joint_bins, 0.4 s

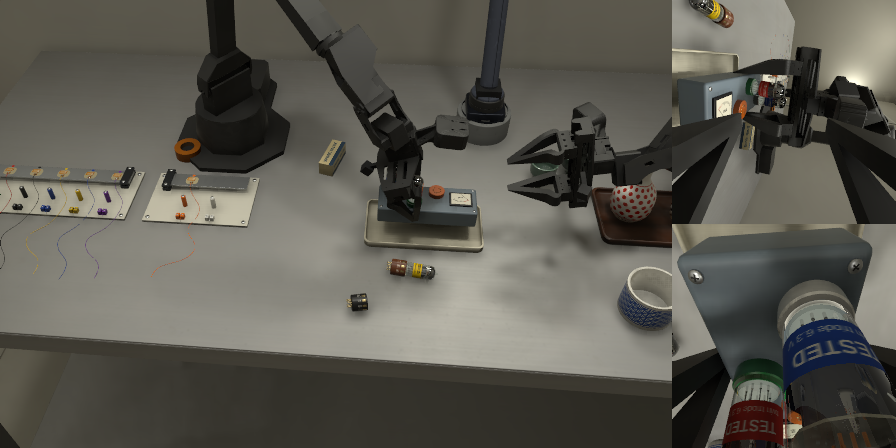R joints 53 7 117 19 40 -50, 269 -126 56, 0 35 -94, -100 1 0, 58. L joints 50 15 123 127 49 126, 286 14 143, 4 -98 -18, 7 -18 98, 53. Camera 1031 -169 786, -69 -8 -72, -9 100 -2

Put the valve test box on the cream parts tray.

128 130 129 129 124 126 206 128 128 128 128 128 128 204
